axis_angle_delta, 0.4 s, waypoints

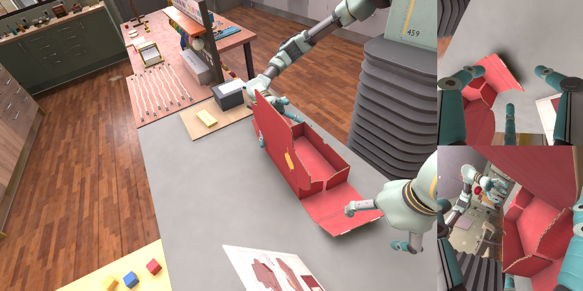R 519 -89 103, 10 99 -11, -1 -11 -99, 142, tips 0 -101 133, 90 51 134, -90 51 133. L 546 283 110, -4 -30 -95, 18 94 -30, 97, tips 0 56 147, 49 -28 147, -50 -29 147. Base. Camera 864 428 650, -14 -72 -68, -89 39 -23

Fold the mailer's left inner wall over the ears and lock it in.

right position: 0.0 0.0 0.0; thumb: 0.0 0.0 0.0; index: -0.4 -0.1 0.3; middle: 0.4 -0.1 0.3
left position: 1.1 2.3 -3.1; rotation: -0.07 0.29 0.95 3.7; gripper: 8.5; thumb: 0.0 -0.7 0.0; index: -0.6 0.4 0.0; middle: 0.6 0.3 0.0
base: 0.0 0.0 0.0
